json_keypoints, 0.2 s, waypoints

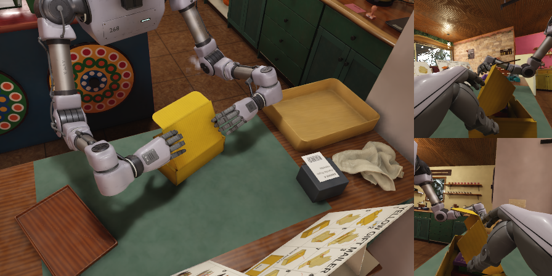R 456 -126 156, -43 67 -61, 33 75 58, 84, tips 15 -3 125, 25 97 126, 5 97 125, -15 97 122, -38 92 108. L 453 112 126, -39 -68 -62, -42 74 -53, 84, tips 15 3 124, 25 -96 125, 5 -97 125, -15 -97 122, -38 -95 107. Base. Camera 1038 -478 888, -51 47 -72, 63 77 5
{"right": {"points": [507.4, -205.3, 229.9, 439.0, -164.3, 126.3, 473.1, -86.7, 186.7], "thumb": [15.1, -2.5, 124.8], "index": [25.0, 96.5, 125.7], "middle": [5.0, 96.7, 124.9], "ring": [-15.3, 96.8, 121.7], "little": [-37.6, 92.3, 107.8]}, "left": {"points": [500.2, 192.8, 200.5, 431.2, 149.9, 98.0, 474.9, 73.5, 153.4], "thumb": [15.3, 2.6, 124.3], "index": [25.0, -96.3, 125.3], "middle": [5.0, -96.6, 125.2], "ring": [-15.3, -97.1, 121.7], "little": [-38.2, -95.1, 106.7]}, "base": [0.0, 0.0, 0.000]}

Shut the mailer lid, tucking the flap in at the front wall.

{"right": {"points": [485.3, -217.8, 263.8, 426.4, -166.2, 158.9, 461.1, -94.6, 226.8], "thumb": [15.0, -3.5, 124.8], "index": [25.2, 96.6, 125.2], "middle": [5.0, 96.9, 124.9], "ring": [-15.5, 97.0, 121.7], "little": [-38.7, 95.0, 106.4]}, "left": {"points": [500.2, 193.0, 200.2, 431.0, 150.3, 97.7, 474.8, 73.6, 153.2], "thumb": [15.4, 2.7, 124.3], "index": [25.0, -95.8, 125.5], "middle": [5.0, -95.9, 125.2], "ring": [-15.6, -97.4, 121.7], "little": [-38.0, -95.2, 106.9]}, "base": [0.0, -0.1, 0.000]}
